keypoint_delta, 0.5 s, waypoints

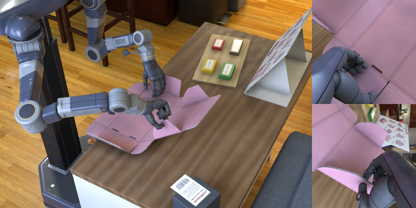R -11 1176 1160, 54 79 -28, 46 0 89, 0, tips 18 36 107, 19 50 107, 7 45 62, -10 43 56, -22 41 51. L -79 1302 1498, -14 98 -12, -56 3 83, 50, tips 15 -14 124, 21 -79 125, 4 -78 125, -13 -80 122, -28 -82 109. Base. Camera 1320, -3 68 74, 100 4 0

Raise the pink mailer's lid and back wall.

R502501500457499417542499581t497453516i502551518m497560563r496559567l496545558 L502517501491498505497501499t503499500i500500500m498491503r500501500l500500500 B500500500
